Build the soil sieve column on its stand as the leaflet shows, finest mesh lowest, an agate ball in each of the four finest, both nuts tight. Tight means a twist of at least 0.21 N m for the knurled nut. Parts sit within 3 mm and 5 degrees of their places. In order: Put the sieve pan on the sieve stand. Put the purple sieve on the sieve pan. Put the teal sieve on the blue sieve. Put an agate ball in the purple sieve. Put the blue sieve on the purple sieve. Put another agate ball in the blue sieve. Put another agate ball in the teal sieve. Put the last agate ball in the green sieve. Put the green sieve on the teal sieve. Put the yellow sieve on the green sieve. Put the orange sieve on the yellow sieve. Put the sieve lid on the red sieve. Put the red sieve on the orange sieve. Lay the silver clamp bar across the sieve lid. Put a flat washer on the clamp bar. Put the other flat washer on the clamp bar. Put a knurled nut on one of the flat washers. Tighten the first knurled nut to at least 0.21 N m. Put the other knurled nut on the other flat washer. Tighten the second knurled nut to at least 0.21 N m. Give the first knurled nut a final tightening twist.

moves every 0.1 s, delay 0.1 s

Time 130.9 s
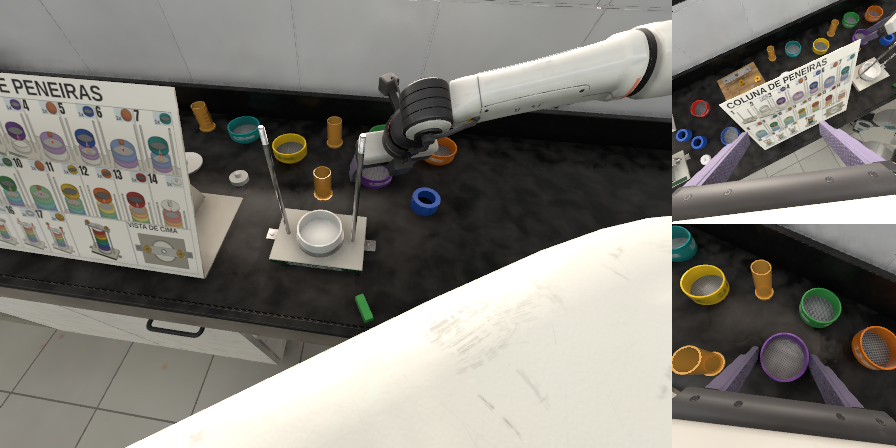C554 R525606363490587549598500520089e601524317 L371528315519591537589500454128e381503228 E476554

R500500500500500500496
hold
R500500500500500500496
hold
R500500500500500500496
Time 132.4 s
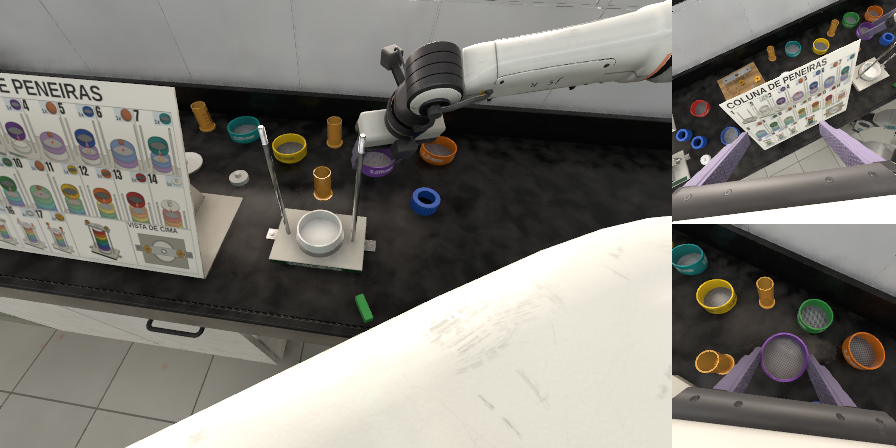C554 R524594362490587549598500520081e602521316 L371528315519591537589500454128e381503228 E476554

R486454483500504500500e487474501
R484453481500504500500e483474502
R482453480500504500500e481474502
R482454479500505500500e478472501
R481456477500505500500
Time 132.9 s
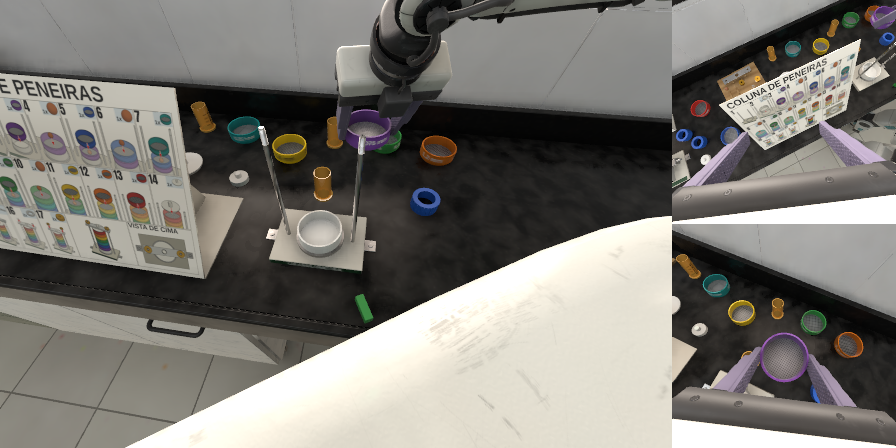C554 R515569352494586550599500512081e596508316 L371528315519591537589500454128e381503228 E476554

R480457476500504500500
R479459474500504500500
R479461471499505500500
R478463468499505500500e468469490
R478467465500506500500
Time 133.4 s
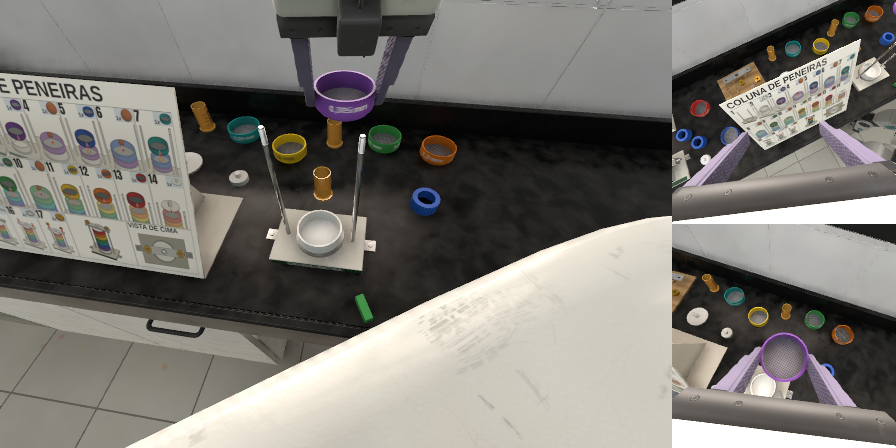C554 R503544336499587550600500502081e578489314 L371528315519591536589500454128e381503228 E476554

R480471463500506500500
R484479464500507500500
R488489466500507500500
R492508472500506500500
R495525479500504500500
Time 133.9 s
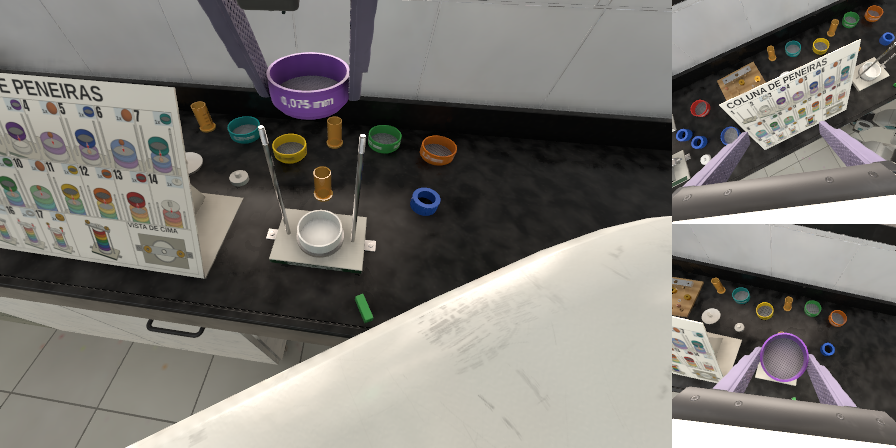C554 R495535319505586550600500491081e565479308 L371528315519591537589500454128e381503228 E476554

R497540486499503500500
R498548491499502500500e485507507
R499552494
R499553495
R499554496
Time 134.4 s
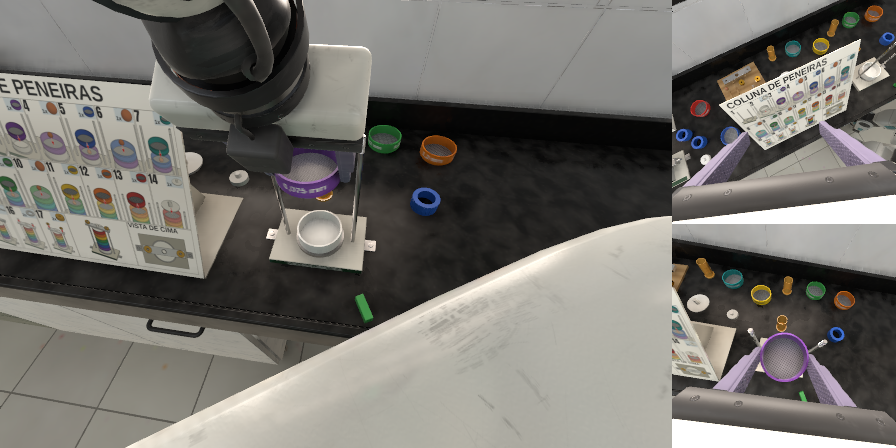C554 R494559313507586550599500486081e555481310 L371528315519591537589500454128e381503228 E476554

R500553498500501500500
R500549499
R500542499
R500529499
R500516499
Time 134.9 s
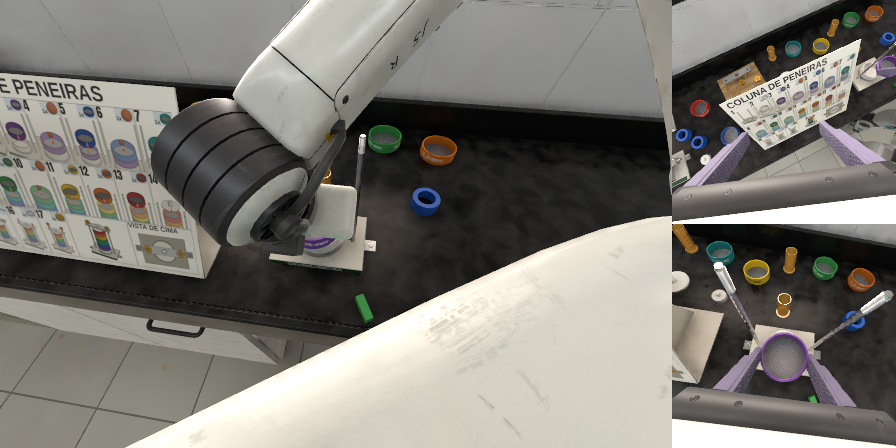C554 R494585312508586550599499485081e543491316 L371528315519591537589500454128e381503228 E476554

R500507500
hold
hold
hold
R502504514e509501503
R503510527e515505507
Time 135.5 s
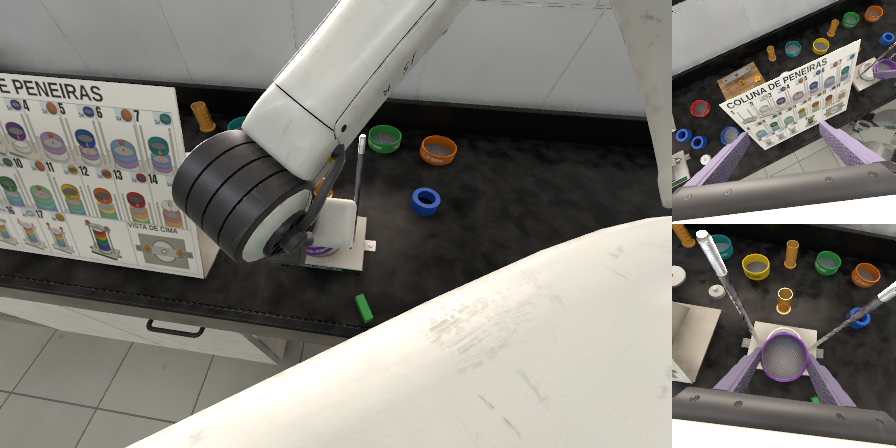C554 R494588312508587550599500485081e541494317 L371528315519591537589500454128e381503228 E476554

R503514523e511508508
R501515511e501509506
R500514504e497508504
R500512501e496506503
R500507500e498503502
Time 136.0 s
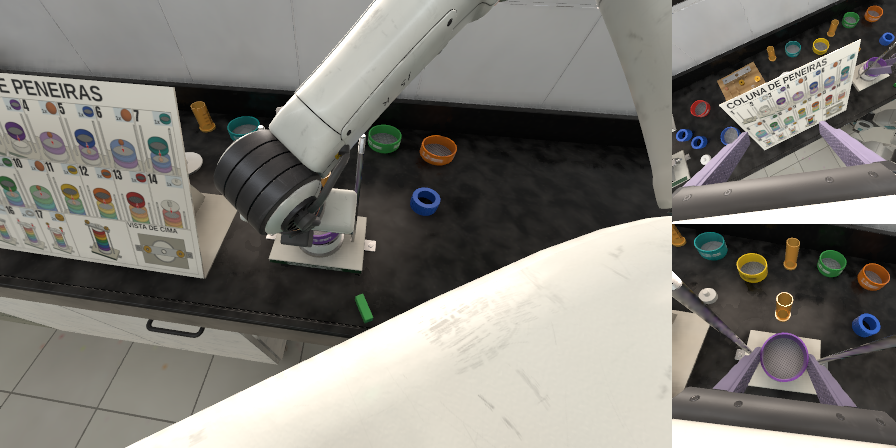C554 R495596320508586550599499485081e544498320 L371528315519591537589500454128e381503228 E476554

hold
hold
R500501499
R500501498499500500510
R500501498499500501508
hold
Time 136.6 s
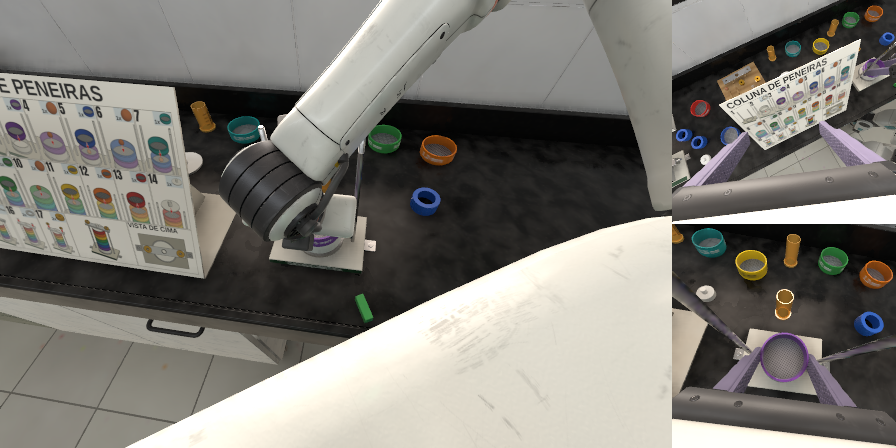C554 R495597320507587549599500485086e544498321 L371528315519591537589500454128e381503228 E476554

R501501500500500500500
R500499499
R499491491
R497483483
R496480481
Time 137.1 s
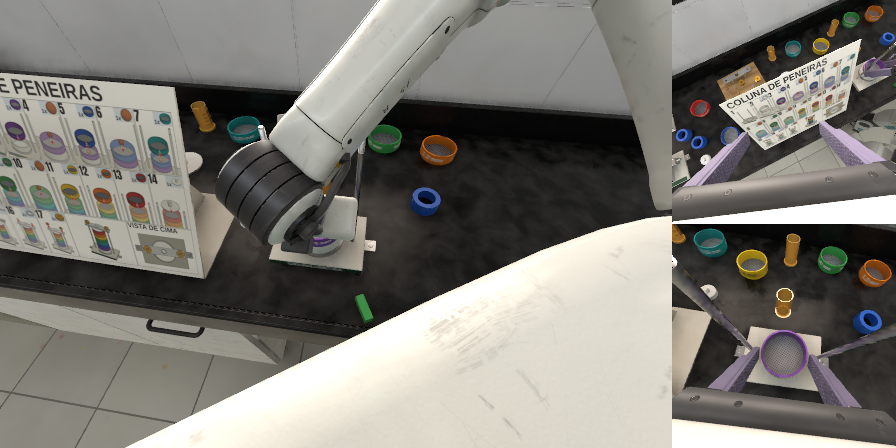C554 R494594317507587549599500485089e544498320 L371528315519591537589500454128e381503228 E476554

R495479485501499500516
R491471495501497500500
R486461504502494499500
R483455512503493499500e512480489
R481453516503493500500
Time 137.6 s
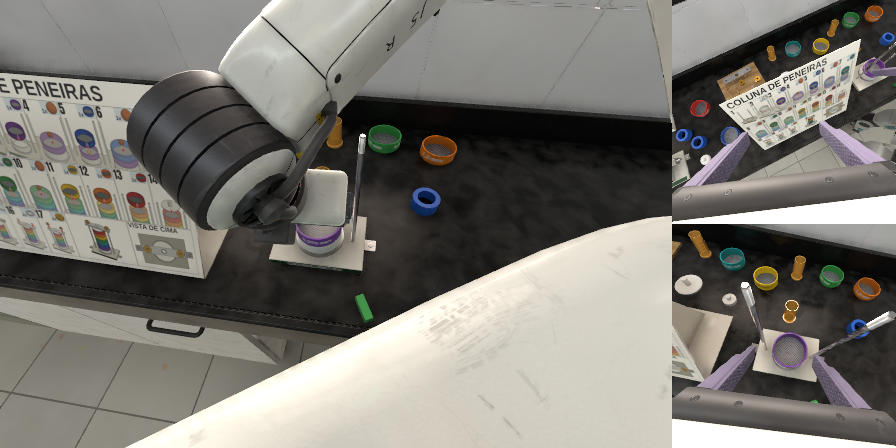C554 R489578314504585552600500492105e544490316 L371528315519591537589500454128e381503228 E476554

R481453519503492500500
R481453521503492500500
R480455523503492500500
R480456526504491501500
R480460530504490501500
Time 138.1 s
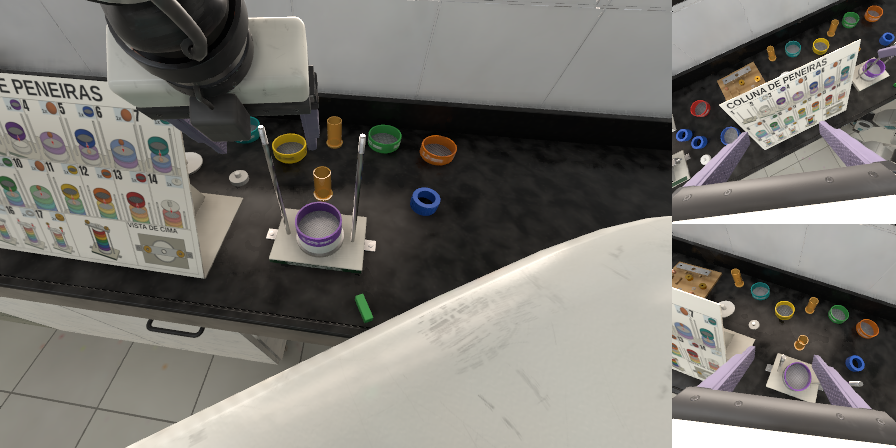C554 R479553325497583556600500507105e551483312 L371528315519591537589500454128e381503228 E476554

R480463535504490501500
R479469540503490501500e504501502
R479476544503489501500e503505504
R481486547502489501500e502511509
R482497549502489501500e500516512
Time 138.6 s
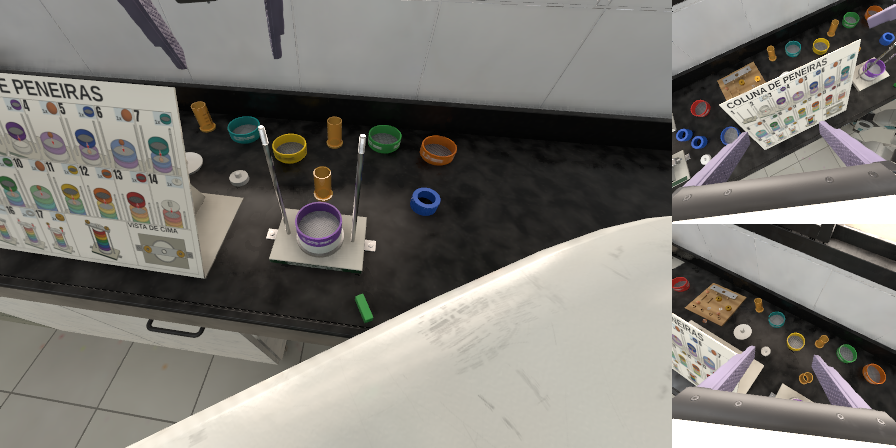C554 R468535346484580558597500526105e553484312 L371528315519591537589500454128e381503228 E476554

R483511548503489501500e499519514
R483522545503490501500
R483530541503490501500
R483536537503491502500
R484540534503492502500
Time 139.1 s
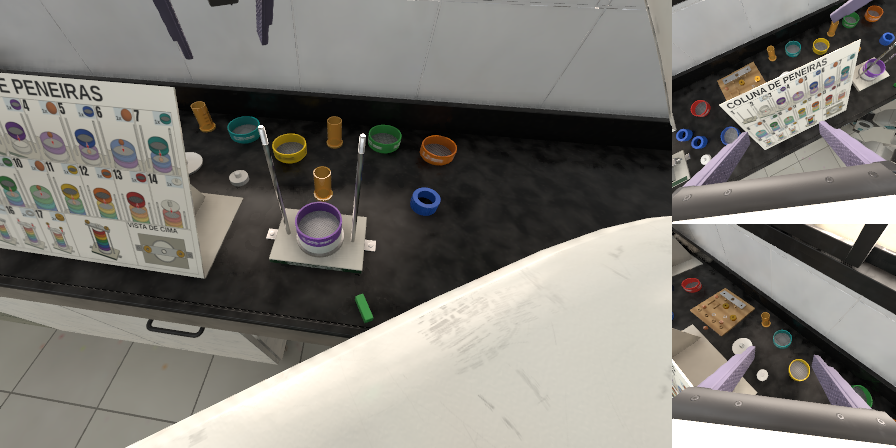C554 R459545371473578557590500544105e552495320 L371528315519591537589500454128e381503228 E476554

R484541532503492502500
R485543530503493502500
R485544528503493502500
R485545527502493502500
R485546526502493502500
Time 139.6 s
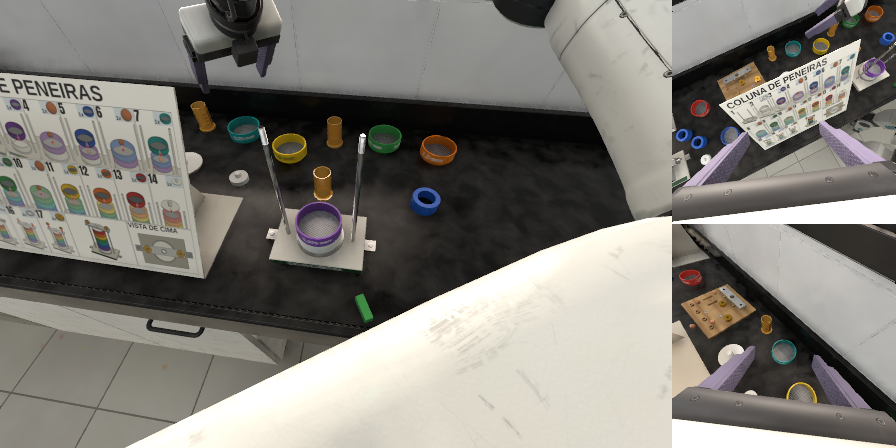C554 R451567388463574556583500555105e548510326 L371528315519591537589500454128e381503228 E476554

R485546525503493502500e486530504
R486546524503494502500
R487542521502495503500
R488538518502495502500
R492526512
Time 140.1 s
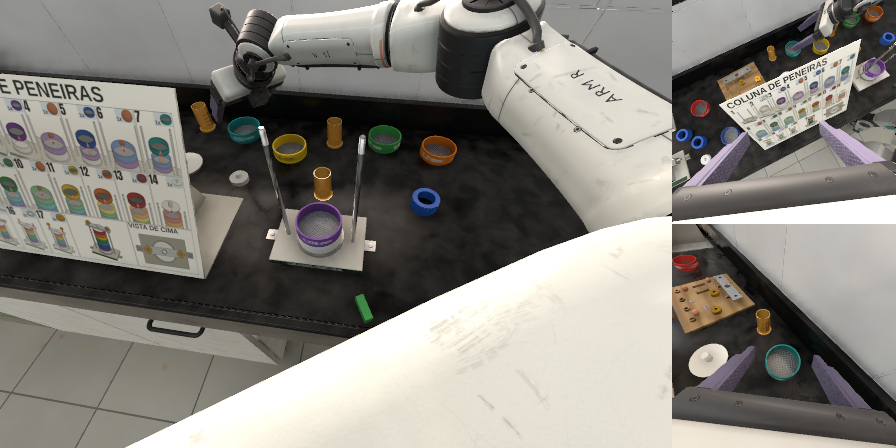C554 R445590402455571554577500564105e540528328 L371529315519591537589500454128e381503228 E476554

R494515505501498501500
R497506501
hold
hold
hold
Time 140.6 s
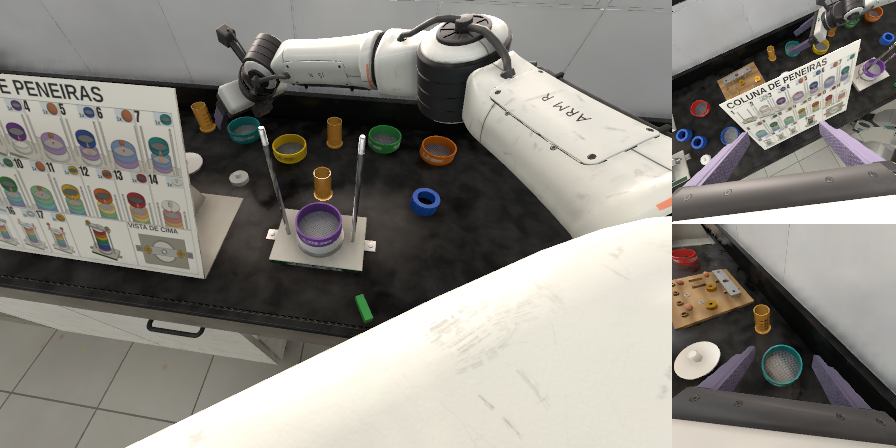C554 R443596404453570554575500566105e536534327 L371529315519591537589500454128e381503228 E476554

R499512500500500501496
R499524500
R500526499500500500496
R500518500
R499509500500500500496
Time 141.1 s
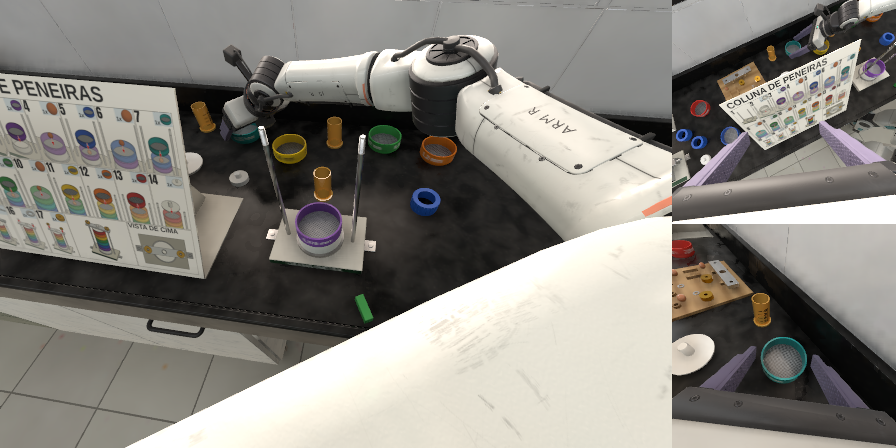C554 R443604404452569554575500566101e535539326 L371529315519591537589500454128e381503228 E476554

hold
R500500499500500500496
hold
hold
R500500500500500500496
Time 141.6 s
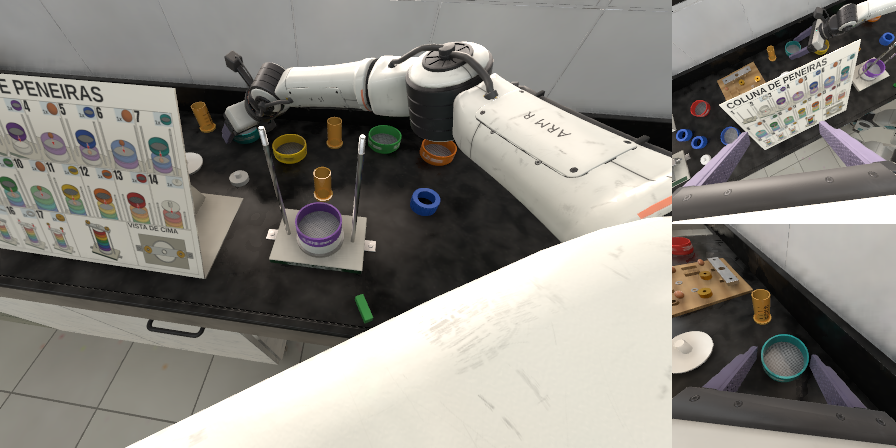C554 R443606404452569554575500566097e534540326 L371529315519591537589500454128e381503228 E476554

hold
R500500500500500500496
hold
R500500500500500500496
hold
